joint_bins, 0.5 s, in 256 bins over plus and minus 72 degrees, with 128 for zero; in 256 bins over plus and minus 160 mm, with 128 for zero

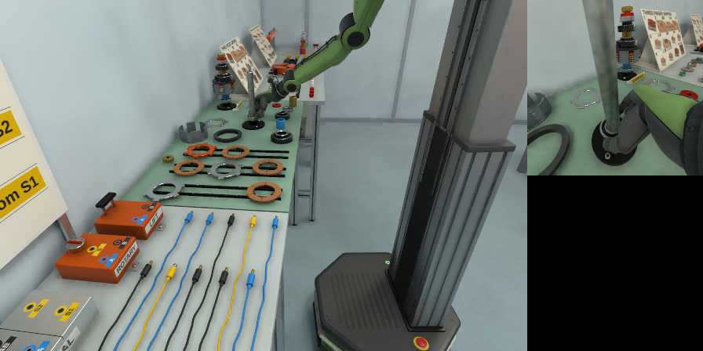R joints 7 25 45 -8 85, 494 -453 846, 53 25 -81, 42 -91 0, 29, tips 16 17 124, 15 78 126, 6 45 63, -10 43 55. Torso joints 932. Base. Camera 392 818 1303, 5 -86 -51, -100 -3 -4

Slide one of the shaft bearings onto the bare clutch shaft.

128 128 128 128 128 102 126 111 130 127 148 130 128 128 130 128 127 130 128 128 128 128
